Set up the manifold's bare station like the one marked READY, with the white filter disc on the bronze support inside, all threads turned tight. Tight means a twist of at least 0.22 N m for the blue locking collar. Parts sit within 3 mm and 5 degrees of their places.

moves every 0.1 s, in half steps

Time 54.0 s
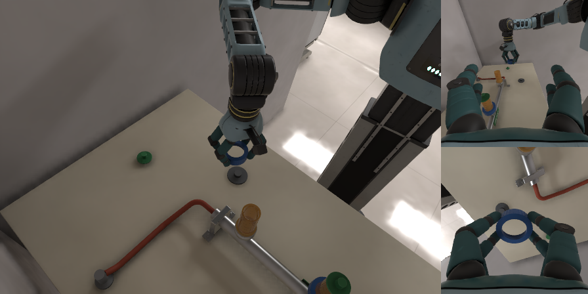C553 R520637347500600501410500456040t519472630i519528631m481530631r481470631e520583426 L606603292422507563563510577112t519566631i519434631m481434631r481566631e689634312

R536440336498390499500
R535454342498386499500
R531472356498382499500
R526500386497394501500
R518528427497416501500
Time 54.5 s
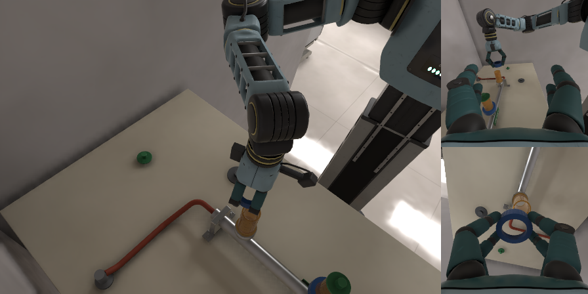C553 R526631319501600501464501407040t519472630i519528631m481530631r481470631e521585396 L606603292422507563563510577112t519566631i519434631m481434631r481566631e690634313

R511542461497444501500
R505538485497468501500
R502526496
hold
R501506503
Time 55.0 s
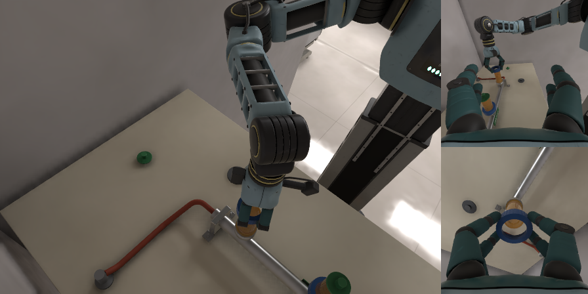C553 R527636315500600500483501402040t519472630i519528631m481530631r481470631e522587392 L606603292422507563563510577112t519566631i519434631m481434631r481566631e690634313

hold
hold
hold
Rt499508499i501488498m501486497r501514497
hold
hold
